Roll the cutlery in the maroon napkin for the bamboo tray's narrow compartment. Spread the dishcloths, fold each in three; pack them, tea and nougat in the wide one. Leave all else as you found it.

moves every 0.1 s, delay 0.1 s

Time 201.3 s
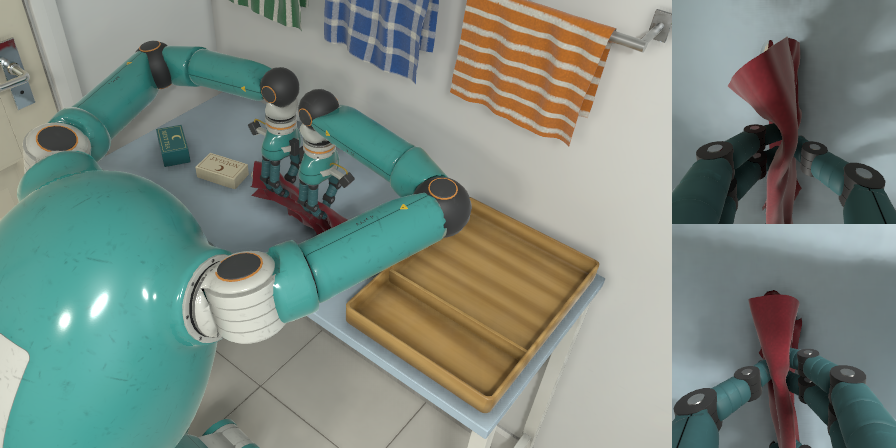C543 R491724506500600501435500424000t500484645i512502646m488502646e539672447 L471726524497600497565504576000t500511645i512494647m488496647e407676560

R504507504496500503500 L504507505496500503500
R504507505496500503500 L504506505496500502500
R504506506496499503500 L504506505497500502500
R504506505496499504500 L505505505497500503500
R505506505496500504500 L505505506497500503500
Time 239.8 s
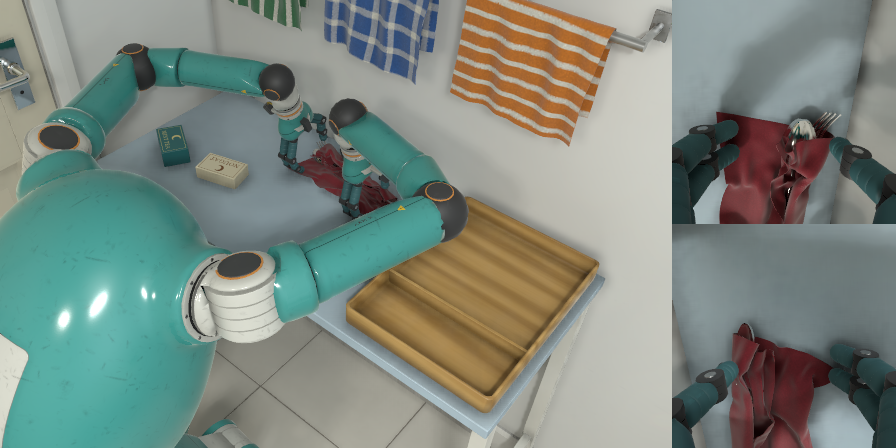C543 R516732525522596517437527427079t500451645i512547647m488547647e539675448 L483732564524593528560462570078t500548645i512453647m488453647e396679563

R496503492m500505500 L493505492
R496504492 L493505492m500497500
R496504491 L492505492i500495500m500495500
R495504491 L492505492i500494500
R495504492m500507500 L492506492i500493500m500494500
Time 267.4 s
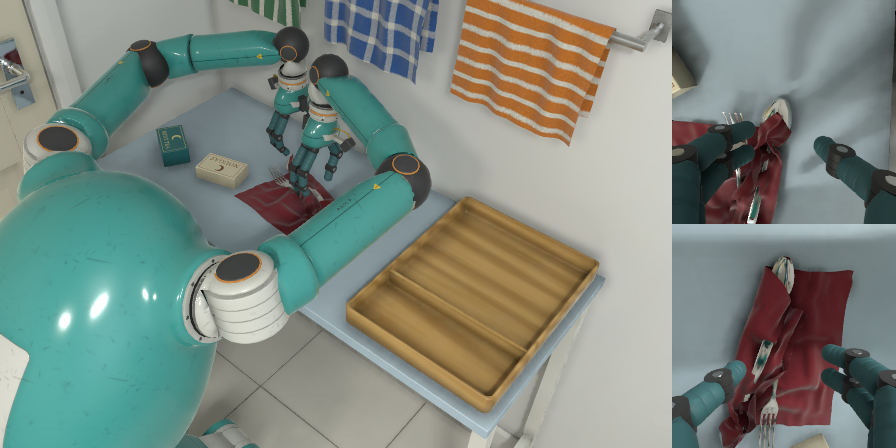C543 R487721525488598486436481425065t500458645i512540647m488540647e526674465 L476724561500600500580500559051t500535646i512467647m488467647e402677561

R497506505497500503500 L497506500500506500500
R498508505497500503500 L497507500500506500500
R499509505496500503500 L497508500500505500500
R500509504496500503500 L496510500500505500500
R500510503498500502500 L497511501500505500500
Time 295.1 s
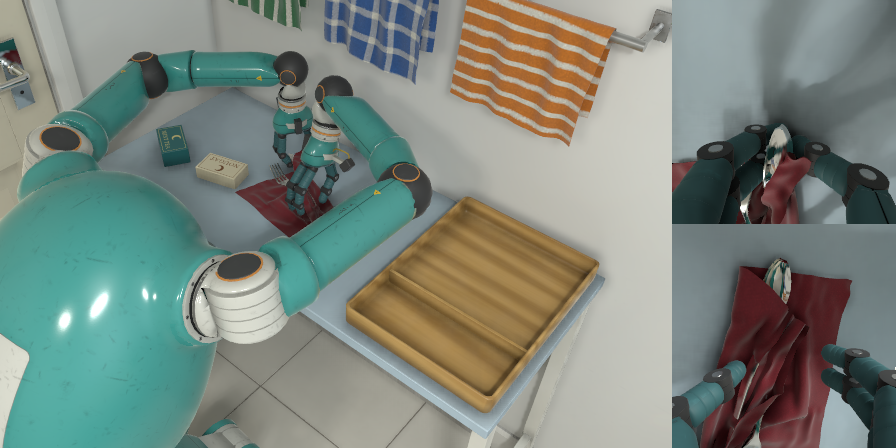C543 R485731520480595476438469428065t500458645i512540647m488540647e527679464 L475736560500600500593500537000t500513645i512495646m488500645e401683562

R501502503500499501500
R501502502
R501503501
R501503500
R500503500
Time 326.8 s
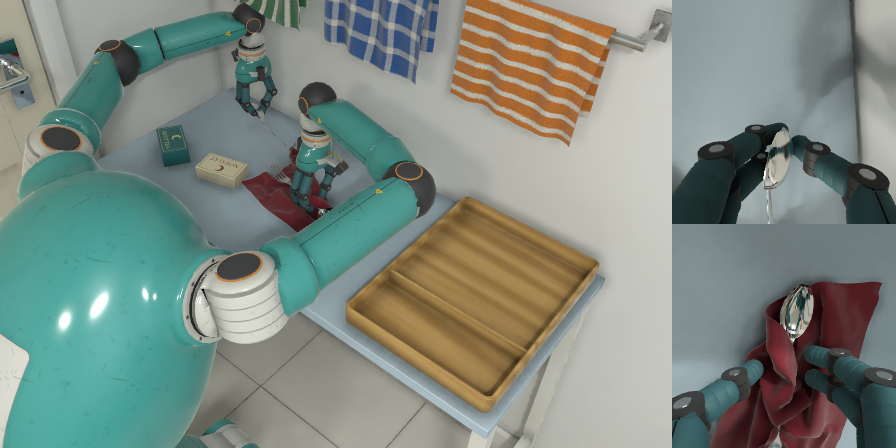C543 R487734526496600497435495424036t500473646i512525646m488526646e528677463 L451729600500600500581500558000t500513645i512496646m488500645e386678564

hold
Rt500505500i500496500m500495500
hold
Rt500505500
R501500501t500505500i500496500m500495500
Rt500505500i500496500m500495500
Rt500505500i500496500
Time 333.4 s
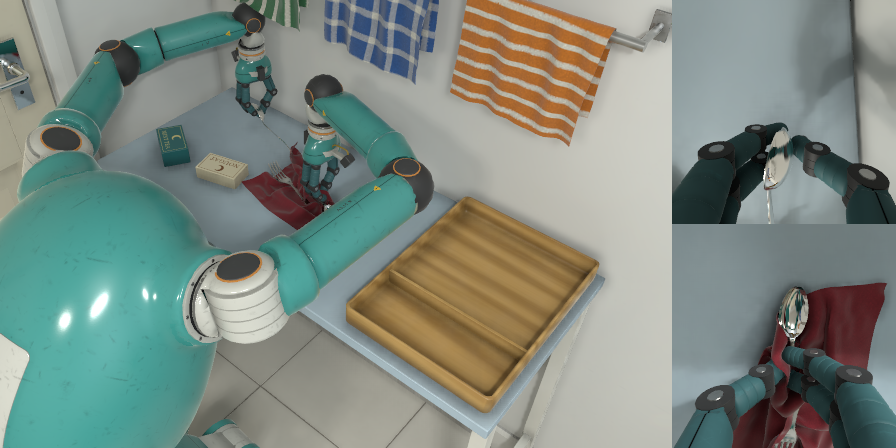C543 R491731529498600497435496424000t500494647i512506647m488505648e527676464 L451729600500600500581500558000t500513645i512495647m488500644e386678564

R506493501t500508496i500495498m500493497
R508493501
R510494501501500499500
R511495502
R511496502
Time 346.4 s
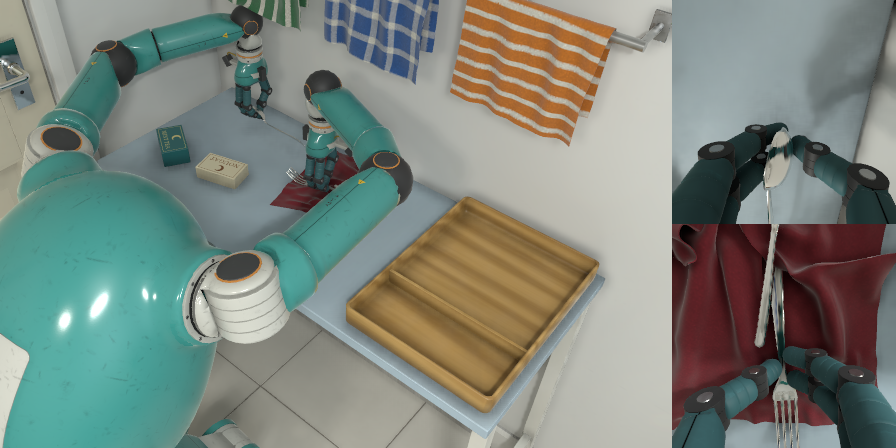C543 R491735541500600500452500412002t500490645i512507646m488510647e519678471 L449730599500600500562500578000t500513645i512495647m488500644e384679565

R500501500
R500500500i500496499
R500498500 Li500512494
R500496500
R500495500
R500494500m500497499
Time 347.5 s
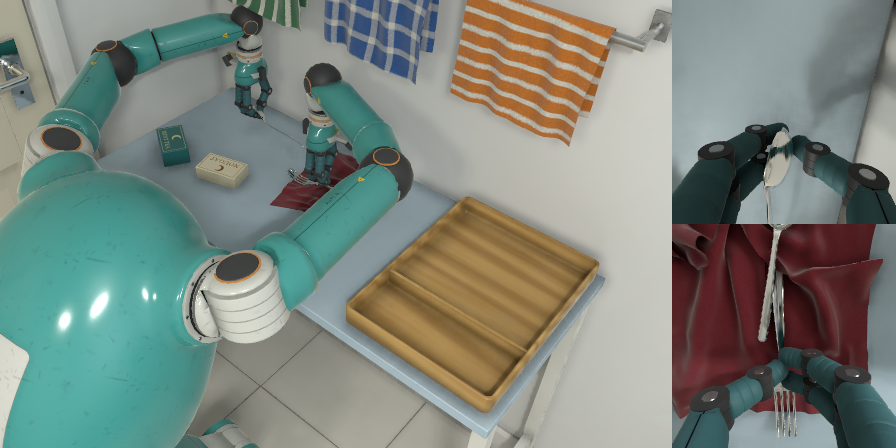C543 R491732541500600500452500412000t500495644i512504645m488504645e519676471 L449730599500600500562500578000t500513645i512496646m488500644e384679565

Rt500507497i500494498m500495498
Rm500495498
R500501500t500505497i500496498m500497498
R501502499t500498500i500503500m500503500
R501503498t500490501i500511501m500510501
R501504499t500487502i500513501m500512502
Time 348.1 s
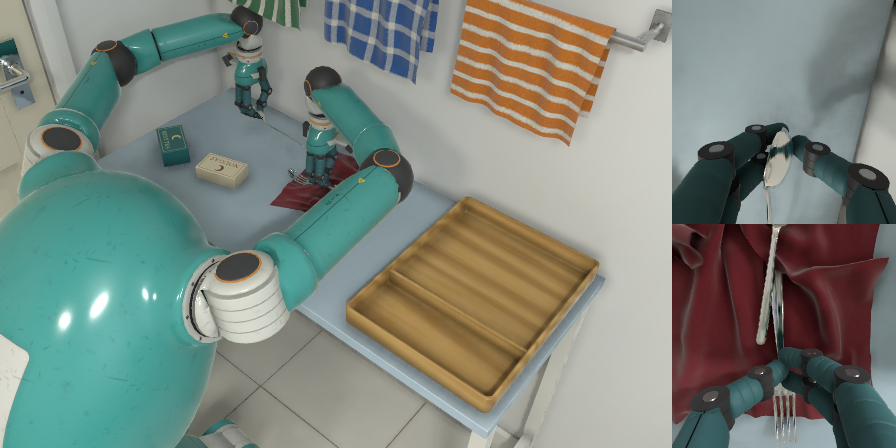C543 R491733540500600500452500412000t500494644i512505646m488505645e519677471 L449730599500600500562500578000t500513645i512496646m488500644e384679565

R500505500
R500505500
R500505500
R500504500
Rm500501500
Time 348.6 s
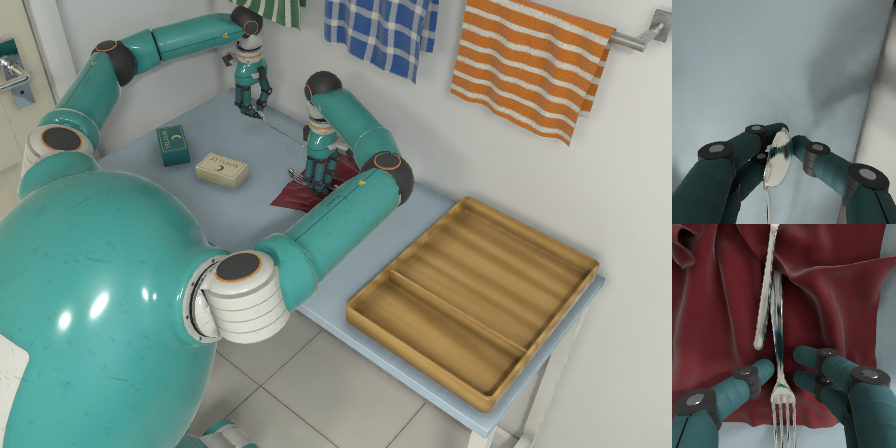C543 R491736540500600500452500412017t500482646i512516647m488516647e520678470 L449730599500600500562500578000t500513645i512496646m488500644e384679565

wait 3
Rt500505500i500495500m500494500
hold
Rt500505500i500495500m500494500
Rt500505500i500495500m500494500
Rt500505500i500495500m500494500
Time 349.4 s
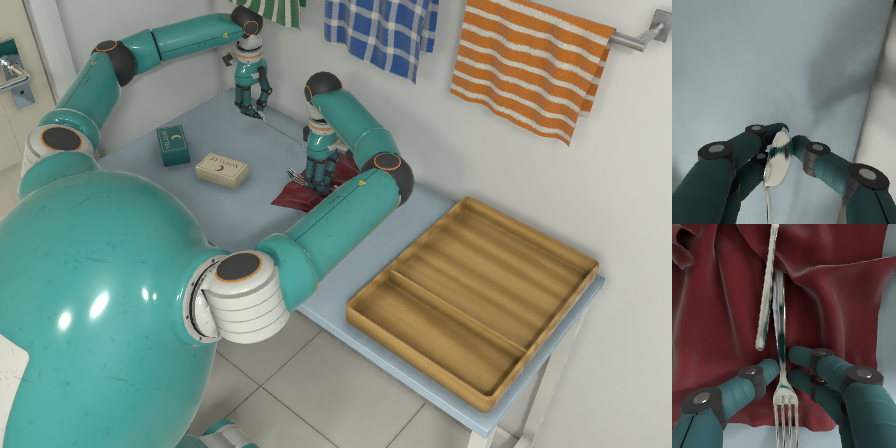C543 R491736540500600500452500412007t500487646i512512647m488511647e520678470 L449730599500600500562500578000t500513645i512496646m488500644e384679565

Rt500500499i500495500m500499499
Rt500504498i500498499m500496498
Rt500509497i500495498m500493497
Rt500513495i500492496m500490496
Rt500513495i500491496m500489496
hold
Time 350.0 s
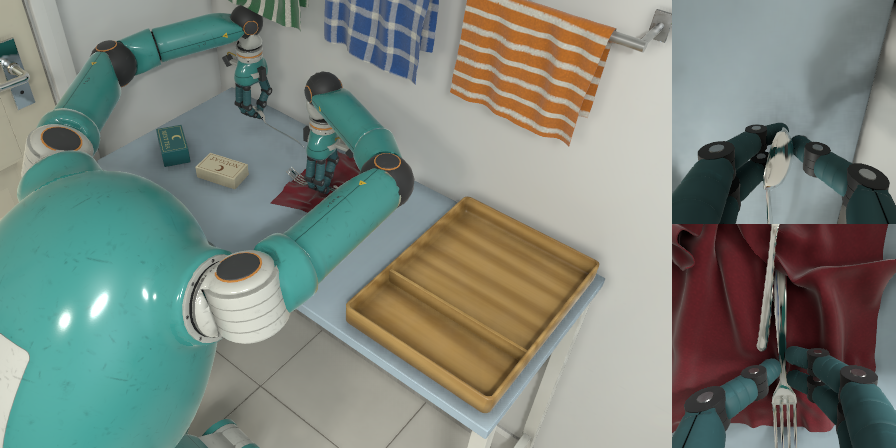C543 R492736540500600500452500412003t500489646i512509647m488509647e520678470 L449730599500600500562500578000t500513645i512496646m488500644e384679565

hold
hold
R500496500 L502496495
R500491500 L504492489500499500500
R500486499 L507489484500498500500
R501485499 L509489480499497500500i500511495
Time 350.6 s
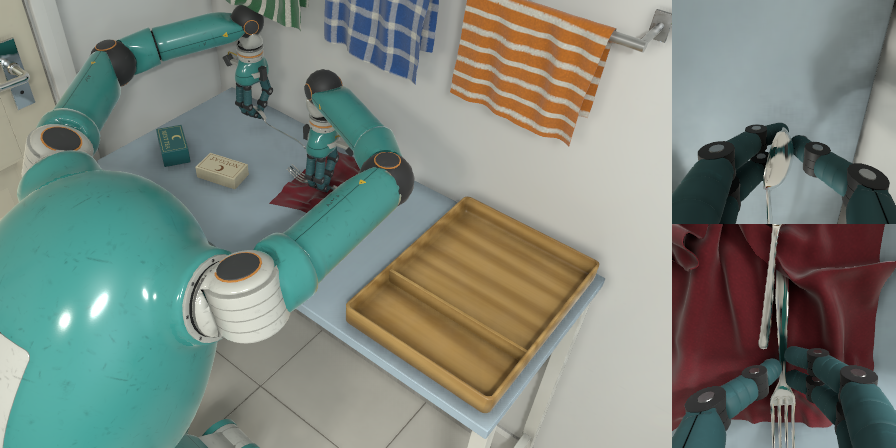C543 R491734540500600500452500412002t500489646i512509647m488508647e520677470 L450728597500600500562500579000t500513645i512496646m488500644e384678565

R503485498 L512491478499497500500
R505486496 L513493478500497500500
R507487494 L514494477500497500500
R509488492 L514495477
R511488490500501501500 L514496477499498500500
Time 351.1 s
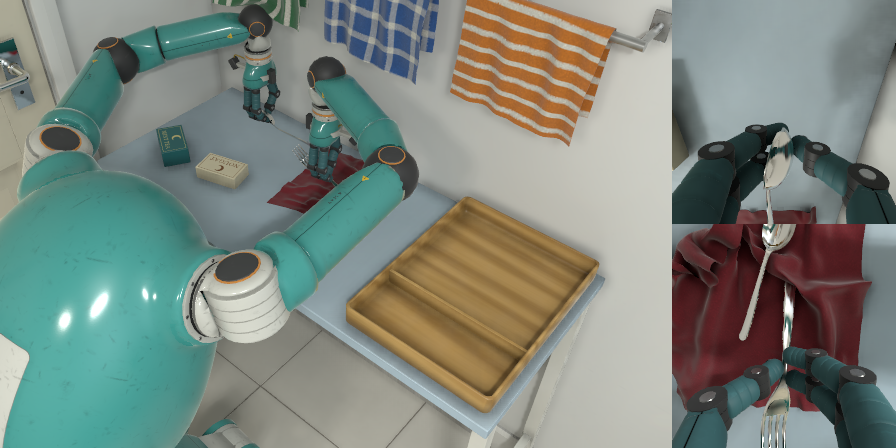C543 R494726538500600500452500412000t500491645i512507646m488508647e522673469 L457723585500600500557500582000t500513645i512496646m488500644e386677564

R513488489i500496499m500489495 L515496477499497500500
R514490488500500500500t500506497i500496499m500494498 L516497477500497500500
R514491488 L516498477500497500500
R496502503 L496500506499501500500
R490506509
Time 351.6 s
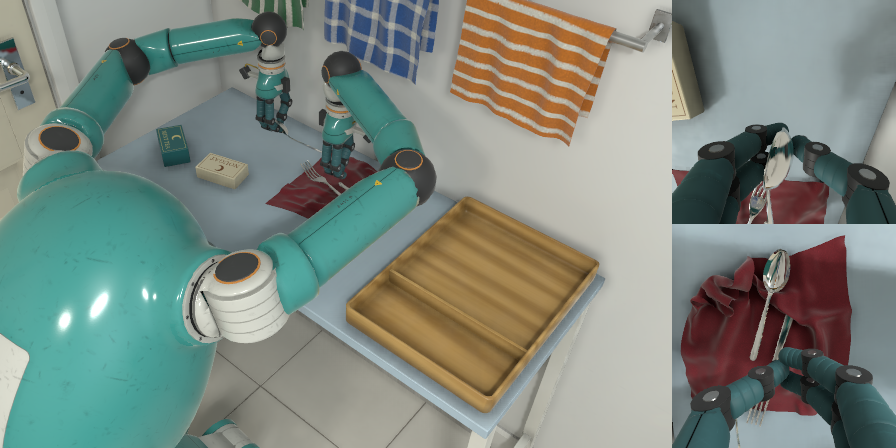C543 R501720532500600500452500413000t500496643i512504645m488503645e528670462 L465722572500600500553500585000t500513645i512496646m488500644e392677564

Rt500507497 L493502509
hold
Ri500496498m500494497 L501499499
hold
Ri500495498
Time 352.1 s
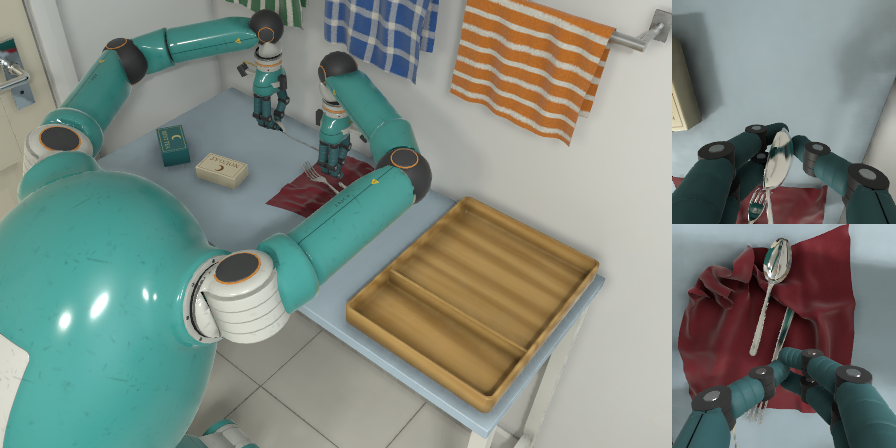C543 R498722535500600500451500413000t500496644i512504645m488503646e526671465 L462722576500600499555501584000t500513645i512496646m488500644e390677564

hold
hold
hold
hold
hold
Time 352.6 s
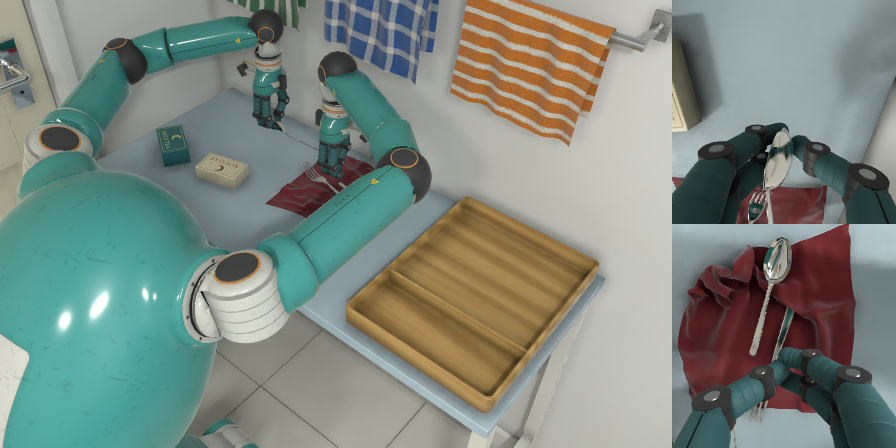C543 R498722535500600500452500413000t500496644i512503645m488503645e526671465 L462722577500600499555501584000t500513645i512496646m488500644e390677564

hold
hold
hold
hold
hold
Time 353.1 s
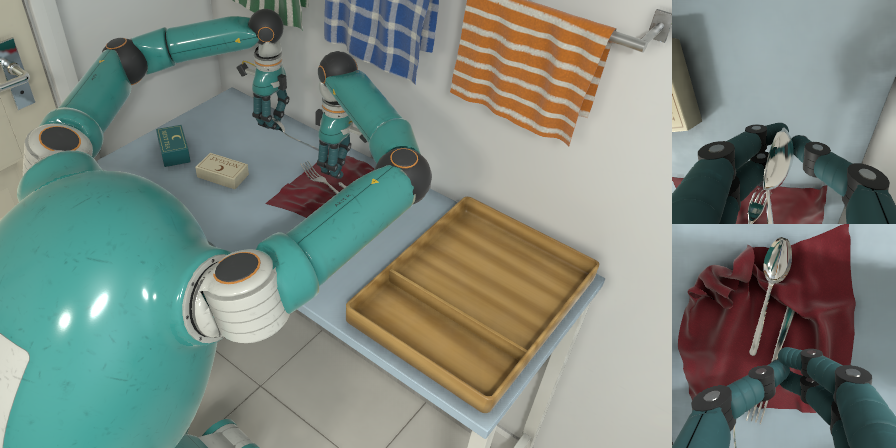C543 R498722535500600500451500413000t500496644i512503645m488503645e526671465 L462722577500600499555501584000t500513645i512496646m488500644e390677564

hold
hold
hold
hold
hold
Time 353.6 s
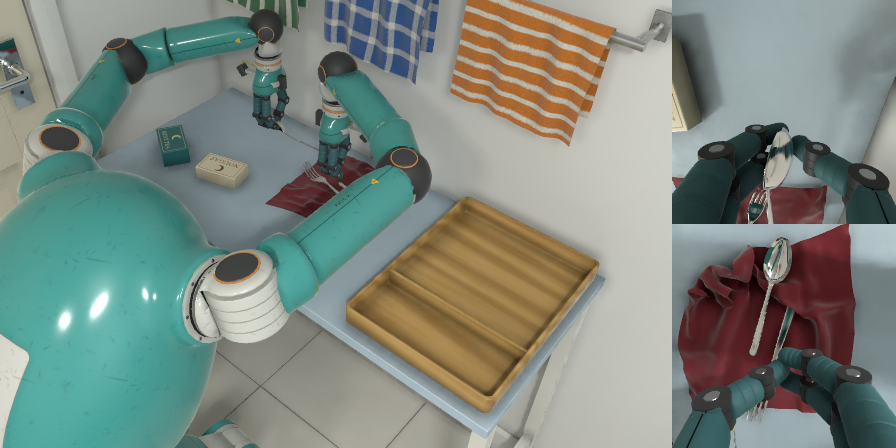C543 R498722535500600500451500413000t500496644i512503645m488503645e526671465 L462722577500600499555501584000t500513645i512496646m488500644e390677564

hold
hold
R503498497500501500500i500496498 L502499495501499500500
R506495494501501500500t500496500i500506501m500504500 L505499489501499499500
R510492491502501499500t500474503i500524503m500526503 L509499483501499499500
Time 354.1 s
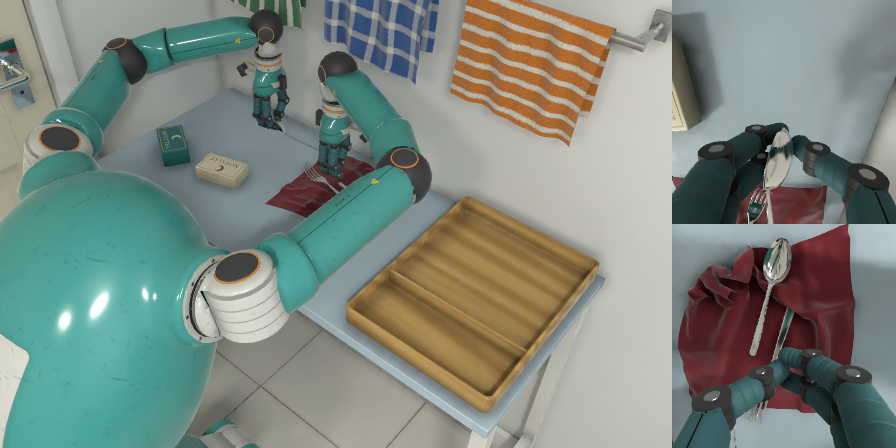C543 R498721534500600500451500413000t500496644i512503645m488503645e526671464 L462722576500600500554500584000t500513645i512496646m488500644e390677564

R512491489502502499500t500459503i500539503m500541502 L510499480502499499500
R513490488501502499500t500464501m500535501 L511499479502498499500
R513492487501502499500t500477499i500525499m500524499 L511499479501498499500
R513493487501502498500m500512498 L511499479501499499500
R513494487501502498500m500506499 L511500480502499498500
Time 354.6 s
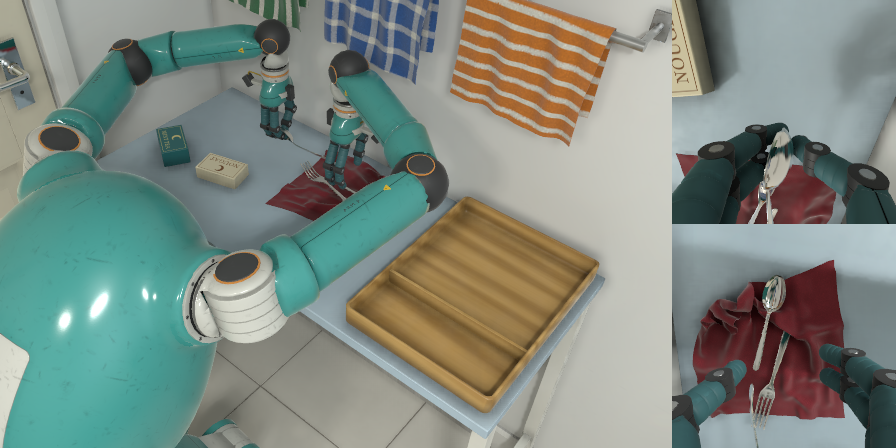C543 R505717528502600503448504414069t500456646i512541648m488542648e532669457 L468721565502600503552497585000t500513645i512496646m488500644e394677563

R512495487502502499500 L512501480502498498500
R512496487502502499500 L513501479
R513498487501502499500 L513502479501499499500
R513499487501502498500t500499500 L512504479502499498500
R512500486503502498500 L512506479502499498500
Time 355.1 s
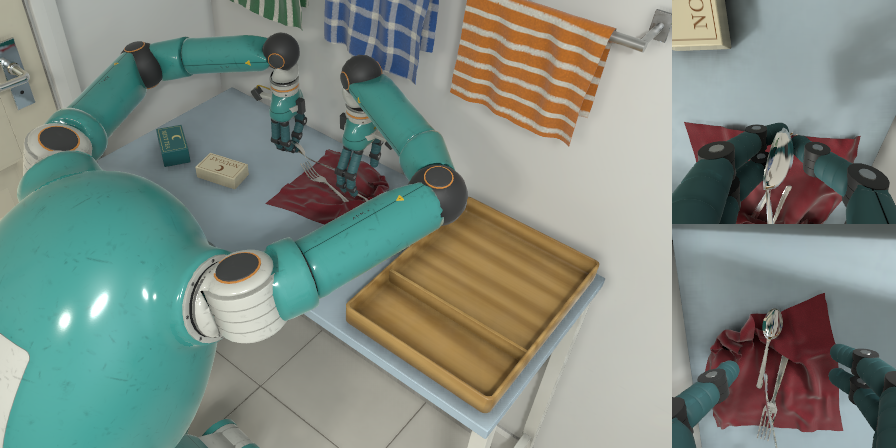C543 R512714521505600506445508417078t500452646i512548647m488547647e538667448 L475722554504600506550492586000t500513645i512496646m488500644e400678562

R511500486504501497500 L513507480501499498500
R511501485503501497500 L512508482501499498500
R509501484503501497500 L510509484501499498500
R508502484503501497500 L509511487501499499500
R508502486503501498500 L508513489501500499500
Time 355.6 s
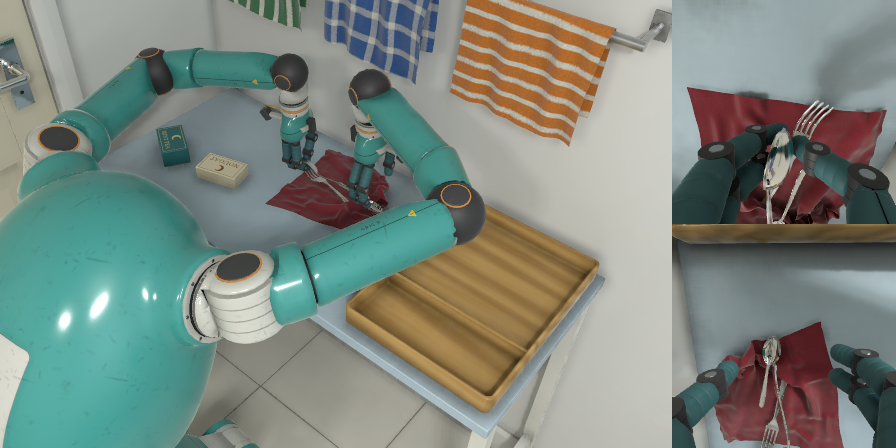C543 R518714513510599512444516419079t500451646i512548647m488547647e543667438 L481726544508599509547488587000t500513645i512496646m488500644e407681560

R506502489502501499500 L506512493501500499500
R504502493501501499500 L503509496501500499500i500510496
R502501497 L501505498
L500502499
hold
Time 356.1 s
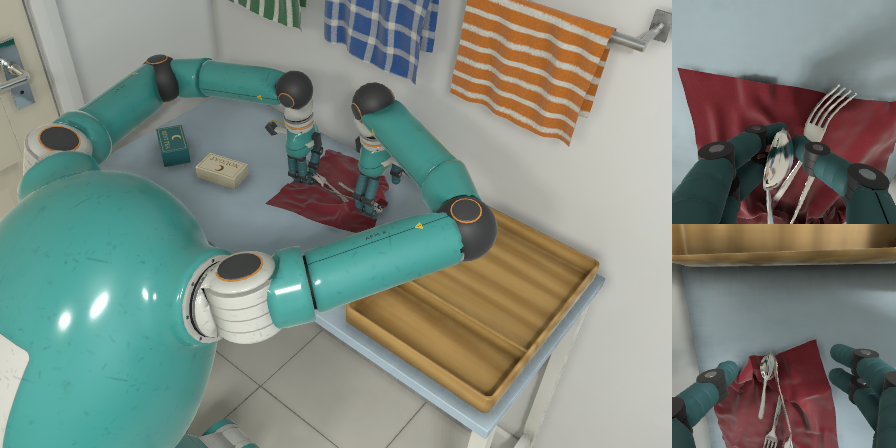C543 R521715508513598516443520421079t500451646i512548647m488547647e545667431 L484731540509599511547486587000t500513645i512495647m488500644e409683559

R500500500
hold
L500502500
L500505500499499501500
L500506500498499501500
L500505500
L500504501499499500500
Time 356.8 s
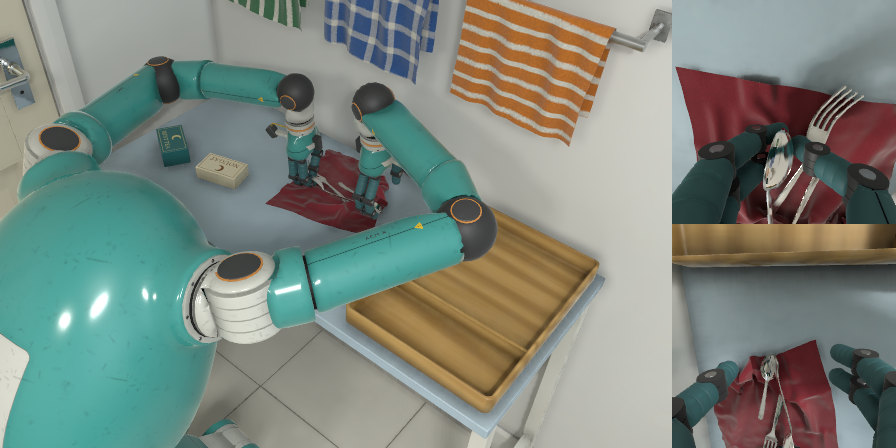C543 R521715508513598516443520421079t500451646i512548647m488547647e545667431 L484733540508599510546487588000t500513645i512495647m488500644e410685559

hold
L500500500
hold
hold
Lt500499500i500492500m500489503
Lt500499500i500489502m500488504
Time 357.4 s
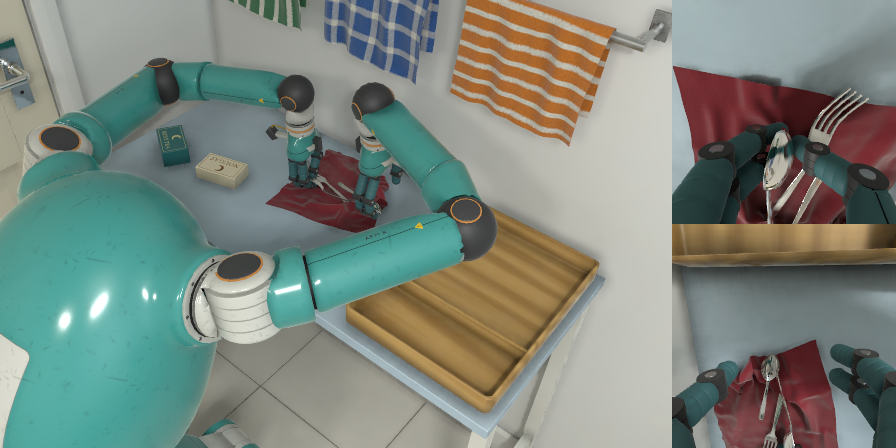C543 R521715508513598516443520420079t500451646i512548647m488547647e545667431 L484734540508599509546488588000t500513645i512495647m488500644e409685559

Lt500500499i500484505m500484506
Lt500501500i500483504m500483505
Lt500501500i500485502m500484503
Li500488500m500487501
Li500488499m500488500
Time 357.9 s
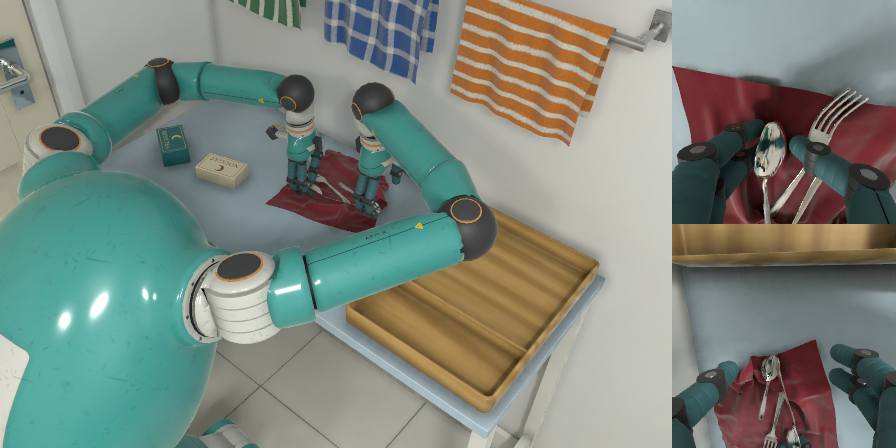C543 R521715508513598516443520420079t500451646i512548647m488547647e545667431 L484734540508599509546488588021t500513645i512474651m488477651e409685559

Li500488499m500488500
Li500487499m500487499
Li500487499m500487499
Li500487498m500488498
Li500488498m500487498
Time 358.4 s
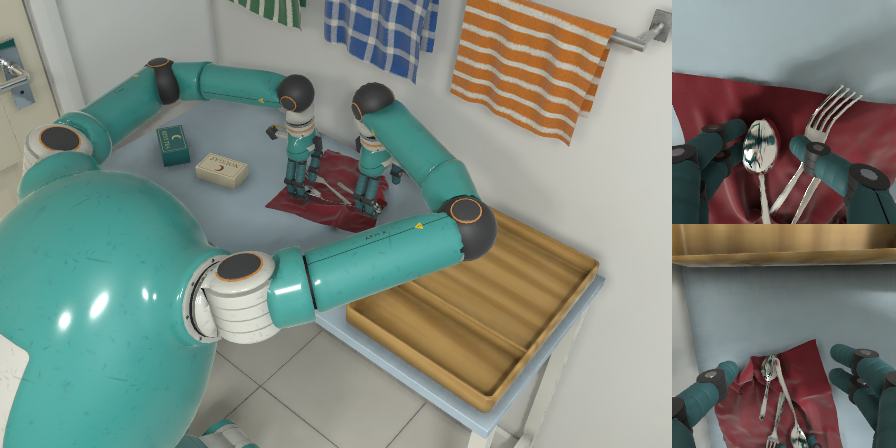C543 R521715508513598516443520420079t500451646i512548647m488547647e545667431 L484734540508599509546488588039t500514645i512457650m488459651e409685559

hold
hold
Lm500497499
Lm500498499
Li500499499m500498498
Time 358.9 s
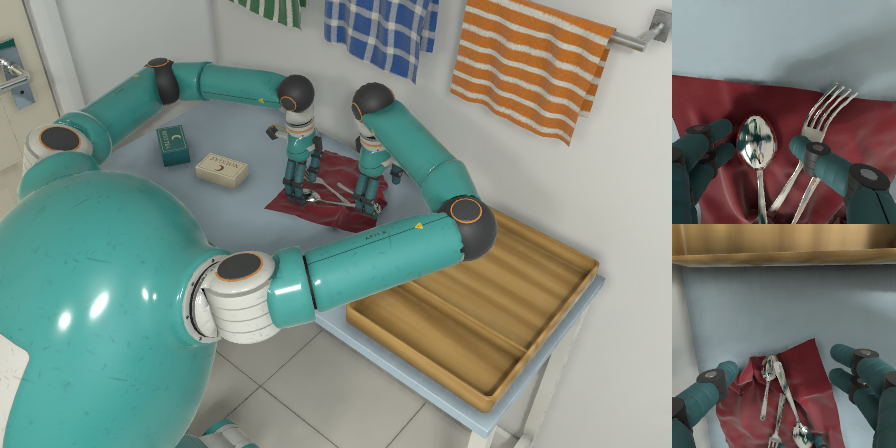C543 R521715508513598516443520420079t500451646i512548647m488547647e545667431 L484734540508599509546488588049t500514645i512447648m488448649e409685559

L500497500
L500492499501500500500i500499499
L499486498502500499500
L498482497502500499500
L495481497503500498500
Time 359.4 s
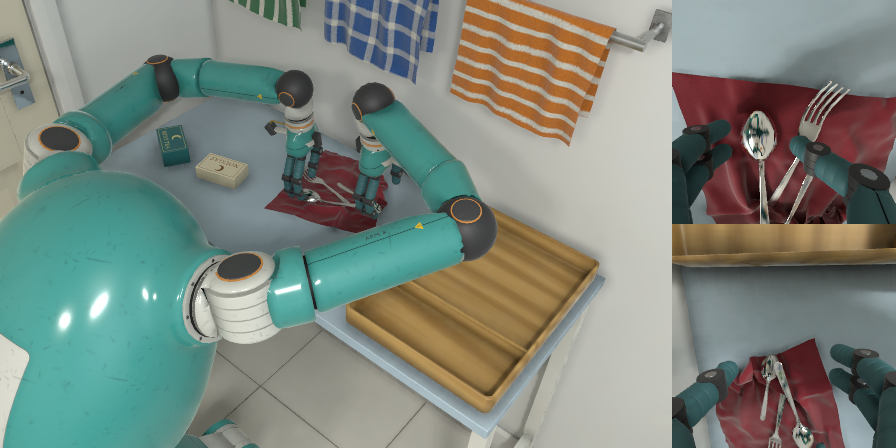C543 R521715508513598516443520420079t500451646i512548647m488547647e545667431 L484730539509599511546486588051t500514645i512446647m488446647e410683559

L493482496503500497500
L491483494503500497500
L489486494503500497500
L490489494503500498500
L492492496502500499500e494491502
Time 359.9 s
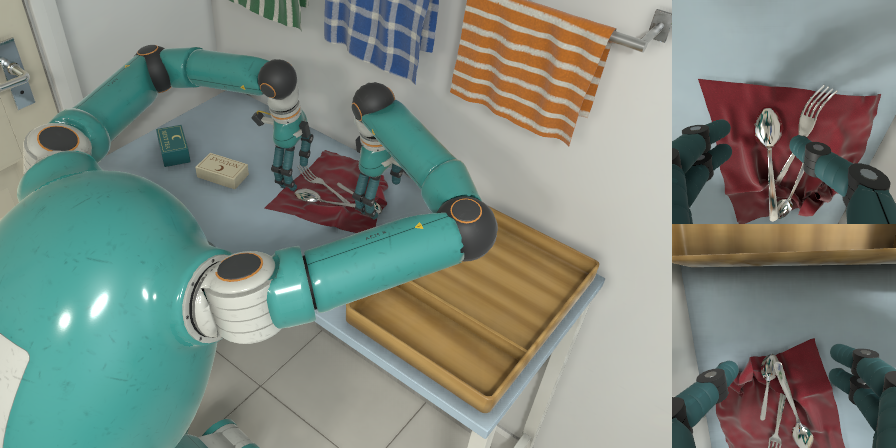C543 R521715508513598516443520420079t500451646i512548647m488547647e545667431 L479721537514597517545478587051t500514645i512446647m488446647e406679560

L495495497501500499500e496493501
hold
hold
hold
L499500500t500503500i500506500m500506500
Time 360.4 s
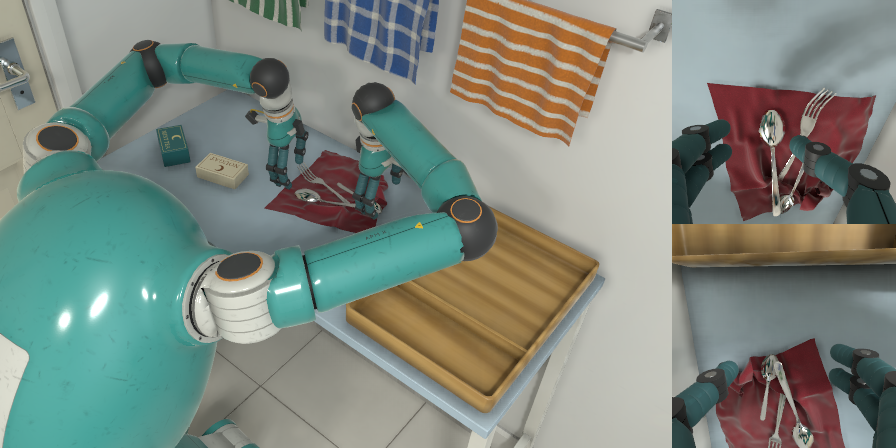C543 R521715508513598516443520421079t500451646i512548647m488547647e545667431 L477719536516597518544476587051t500514645i512446647m488446647e404676561

R498501502501499499500 L498501500501500500500t500531501i500510500m500510500
R497502505502497499500 L496502499502499500500t500535501i500505500m500505500
R496504507503496499500 L494504498503498500500t500528500
R496505508504495498500 L492506498504498500500
R496507508504495498500 L492507498504498500500t500504499
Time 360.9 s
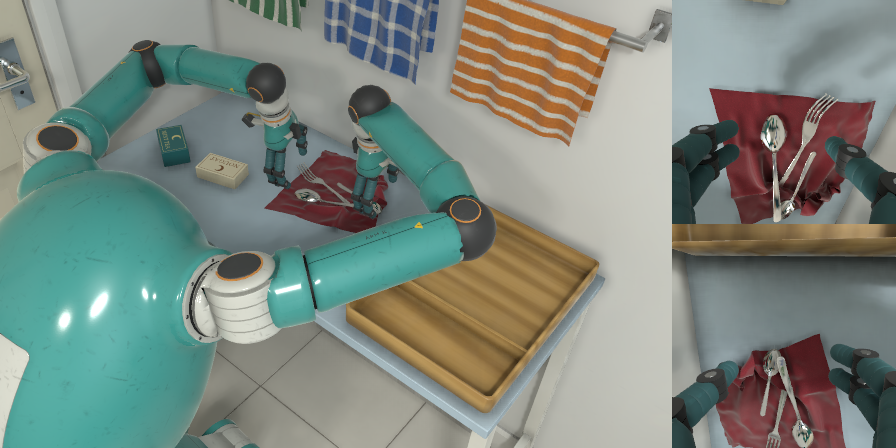C543 R520717511514597520447524419079t500451646i512548647m488547647e545668432 L475720535515596522543473586077t500547646i512453647m488453647e404676561

R496509508503495498500 L494507498503497500500
R496510507503495499500 L495507498503497500500
R496510506504495499500 L496508498504498501500
R497511506504495498500 L497509498504498500500
R497512505504495498500 L497509498503498500500e501497500
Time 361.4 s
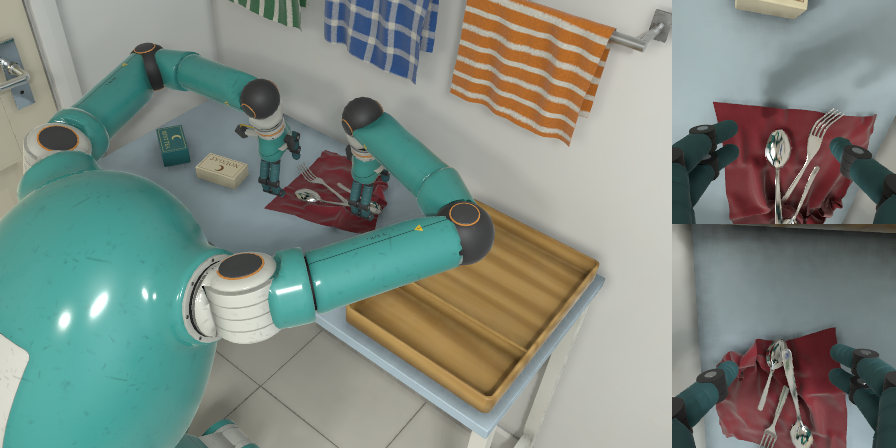C543 R518721515515595528456531416079t500451646i512548647m488547647e545671432 L472724534514594530539467586079t500549645i512452647m488453647e404678561

R497514505504495498500e501505498 L497511498503499500500e501494500
R498514504503496499500 L498511498502499499500e500498500
R498514503502496499500 L499511498501499499500e500500500
R499514501502497499500 L499510499501499500500e501503500
R499511500 L500508500
